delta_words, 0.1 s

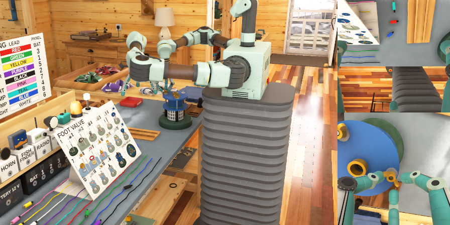R -29 616 1959, 0 100 0, -78 0 63, 31, tips 0 -26 146, 19 11 145, -19 11 145. L -153 518 1632, 0 100 0, -13 0 99, 142, tips 0 88 144, 76 -44 143, -76 -44 143. Base. Camera 1601, 0 36 93, 100 1 0

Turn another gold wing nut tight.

R right 4 cw 36 close 19t500509497i491495496m510494496 L right 0i500500500m500500500 B500500500
